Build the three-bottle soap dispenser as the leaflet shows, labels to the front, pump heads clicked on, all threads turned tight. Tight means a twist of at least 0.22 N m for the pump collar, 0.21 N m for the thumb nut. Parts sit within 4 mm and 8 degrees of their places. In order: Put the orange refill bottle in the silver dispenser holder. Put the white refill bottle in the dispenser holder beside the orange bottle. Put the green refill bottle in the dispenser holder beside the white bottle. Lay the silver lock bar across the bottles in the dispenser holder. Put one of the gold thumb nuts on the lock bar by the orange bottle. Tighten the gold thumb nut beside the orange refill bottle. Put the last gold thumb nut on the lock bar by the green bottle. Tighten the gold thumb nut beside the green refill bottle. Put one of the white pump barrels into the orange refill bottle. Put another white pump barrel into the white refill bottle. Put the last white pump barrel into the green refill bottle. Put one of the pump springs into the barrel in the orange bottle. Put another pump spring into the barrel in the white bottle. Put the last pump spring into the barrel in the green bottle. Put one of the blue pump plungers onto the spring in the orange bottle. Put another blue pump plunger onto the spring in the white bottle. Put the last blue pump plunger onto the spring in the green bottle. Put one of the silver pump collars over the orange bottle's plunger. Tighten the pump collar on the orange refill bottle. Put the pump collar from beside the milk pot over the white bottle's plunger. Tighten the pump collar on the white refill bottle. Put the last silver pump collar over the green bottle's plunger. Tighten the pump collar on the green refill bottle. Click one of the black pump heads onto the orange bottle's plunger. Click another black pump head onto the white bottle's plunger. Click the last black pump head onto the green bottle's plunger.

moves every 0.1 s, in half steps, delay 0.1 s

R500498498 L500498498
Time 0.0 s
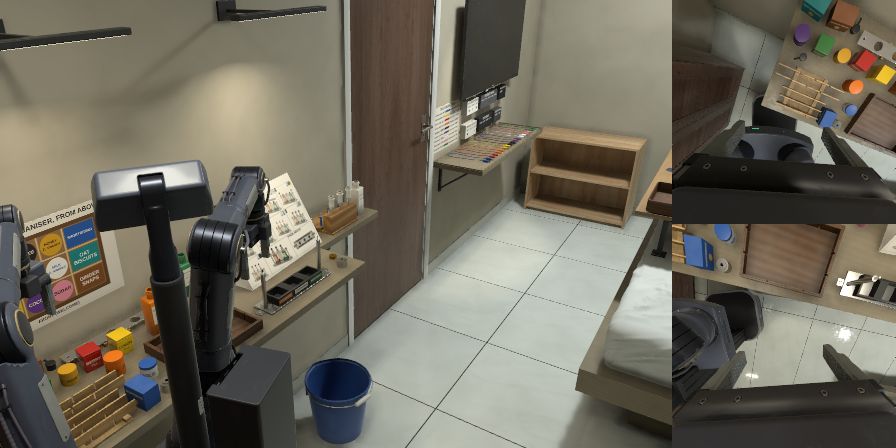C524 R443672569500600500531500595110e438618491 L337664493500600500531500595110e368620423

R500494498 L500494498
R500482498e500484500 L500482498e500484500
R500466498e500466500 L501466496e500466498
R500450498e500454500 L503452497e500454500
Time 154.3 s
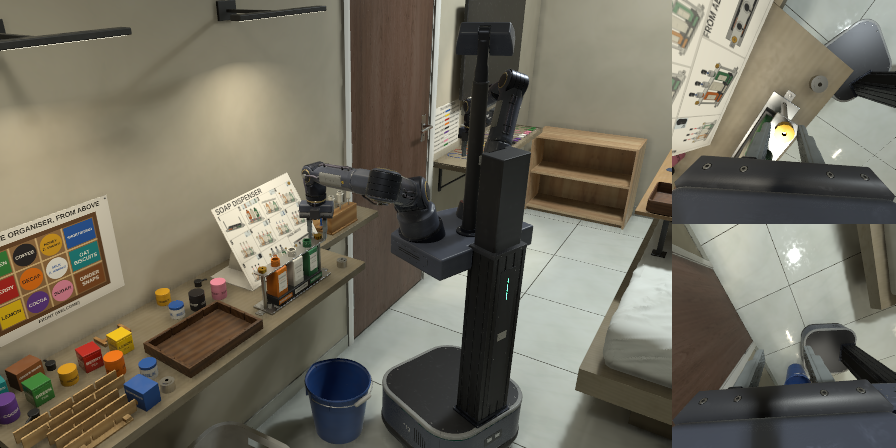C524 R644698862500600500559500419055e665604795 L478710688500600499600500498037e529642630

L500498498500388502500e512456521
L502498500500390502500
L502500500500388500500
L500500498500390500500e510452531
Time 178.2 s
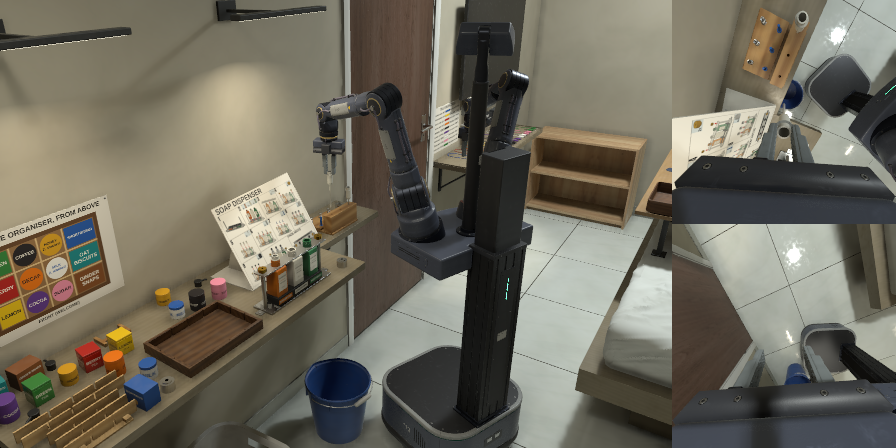C524 R644698862499600500559500419055e665604795 L488675753500600500597500474019e534596693

L462478375498462500500
L462476375498460500500
L461476377498462500500
L461476377500462500500
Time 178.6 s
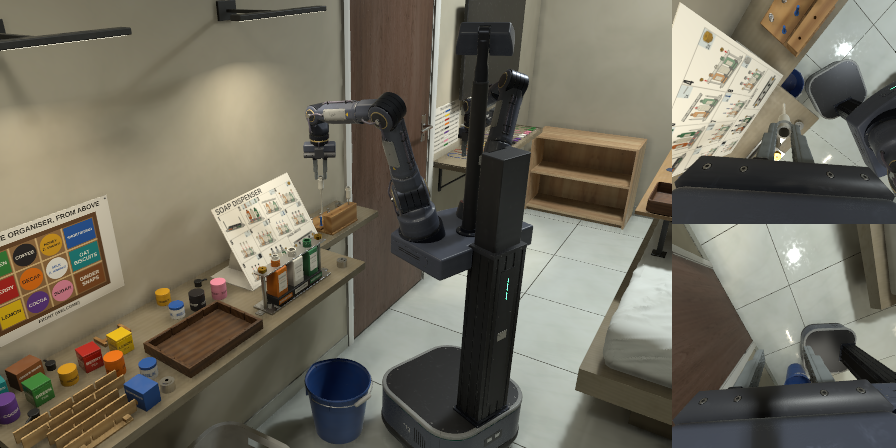C524 R644698862499600500559500419055e665604795 L480671728500600500600500501019e535600674

L462478375500462500500e519518449
L460476375500460500500e519514461
L461478379498462500500e515508479
L463476379498462502500
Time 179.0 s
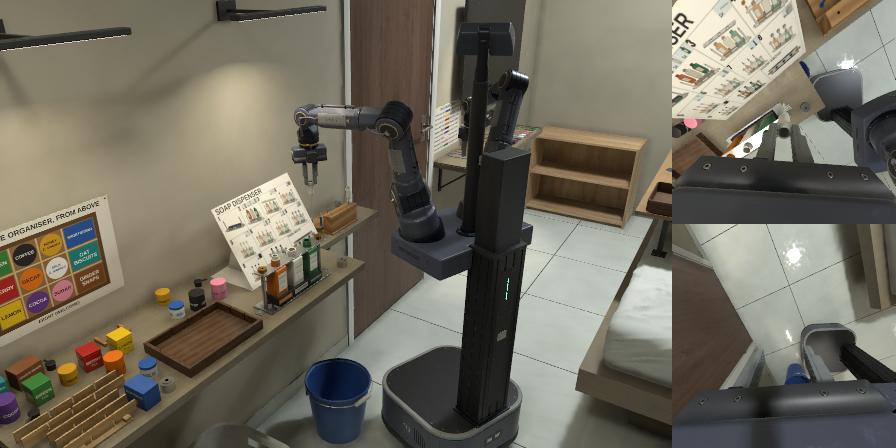C524 R644698862499600500559500419055e665604795 L472666703500600501596499528019e539604663

L463476377498462502500
L461478377500462500500
L463482379500462500500
L465490388498464500500e477498513
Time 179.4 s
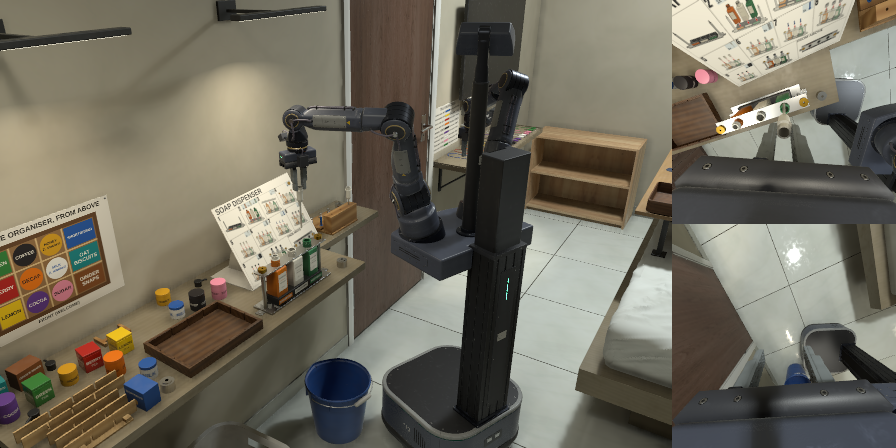C524 R644698862499600500559500419055e665604795 L464662678500600501585499553019e541604663

L474520414498474502500e477508495
L482556451500486502500
L493582478500492502500
L498590491
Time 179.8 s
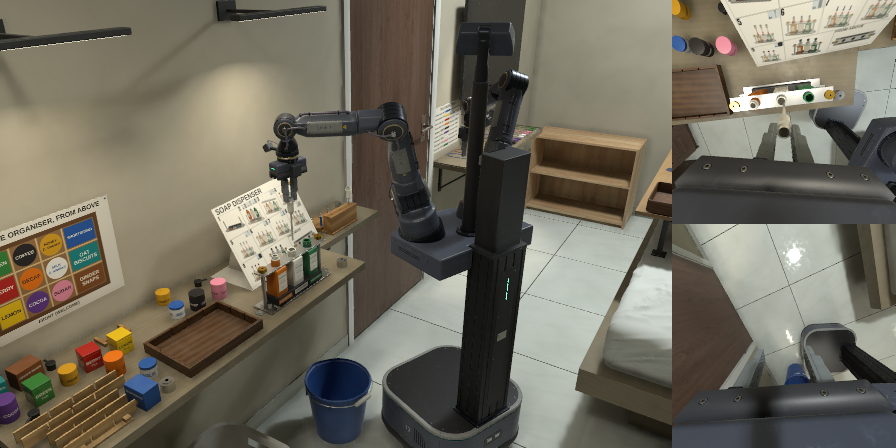C524 R644698862499600500559500419055e665604795 L459666660500600500573499568019e537605663

L500590500
L500588502
L500570502
L502552500
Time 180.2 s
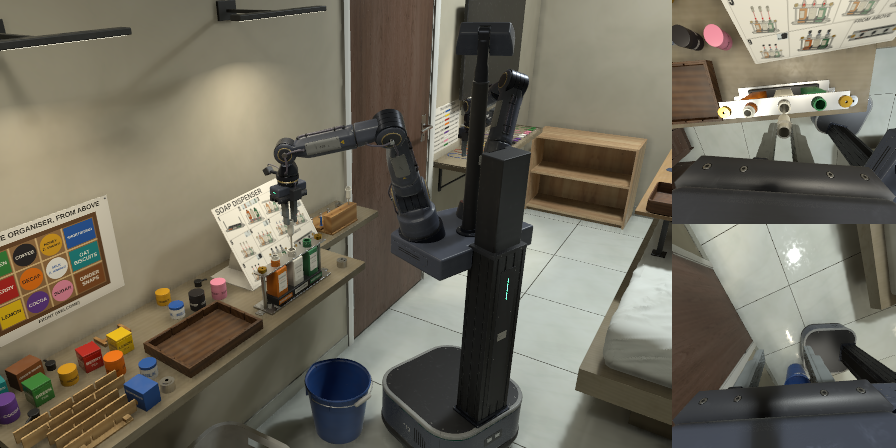C524 R644698862499600500559500419055e665604795 L458684659500600500572500569019e535609657

L502526498
hold
hold
hold
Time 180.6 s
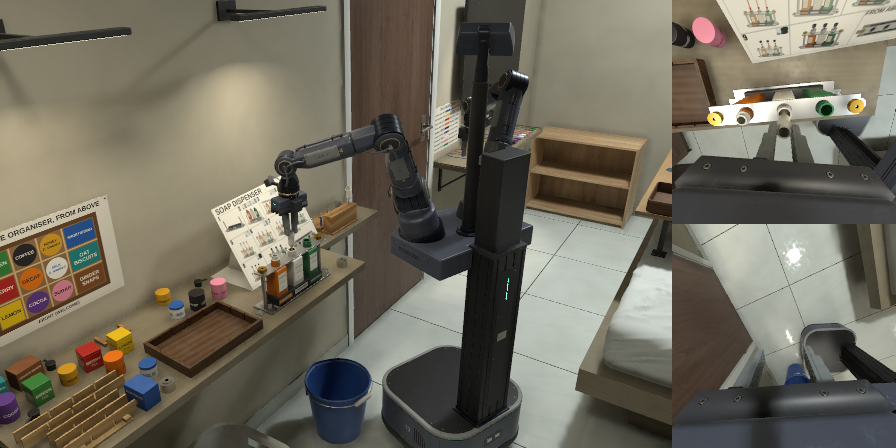C524 R644698862499600500559500419055e665604795 L458692659500600500572500569019e533611655

hold
hold
L502498500
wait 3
L502502500
L502504502
L500508502
L500510502
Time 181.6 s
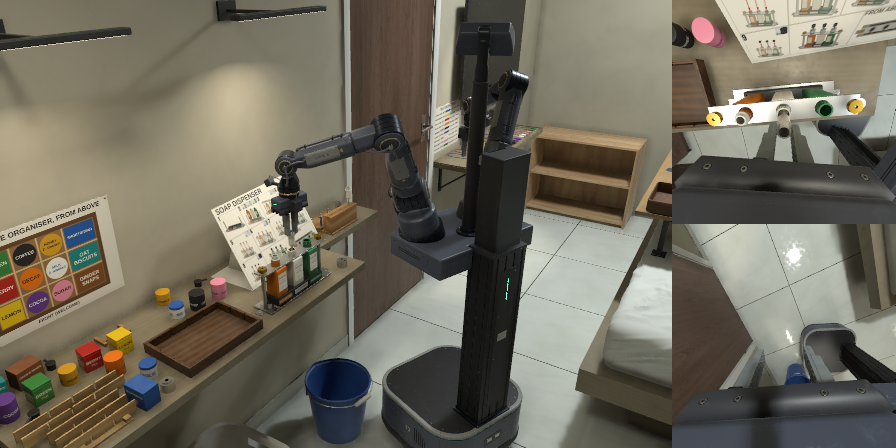C524 R644698862500600500559500419055e665604795 L458692660500600500572500569019e533611655

L500512500
L502512498
L502512498
L502510500
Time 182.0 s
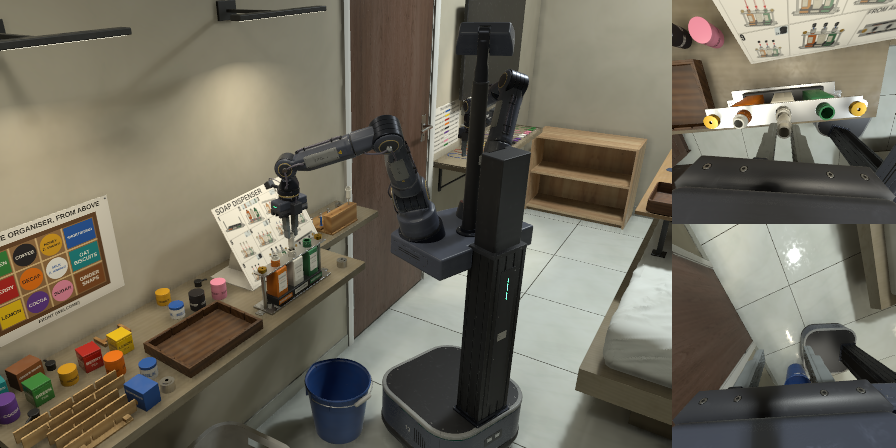C524 R644698862500600500559500419055e665604795 L458694660500600500572500569019e532611654

L500510500
L500510498
L502512498
L502512498
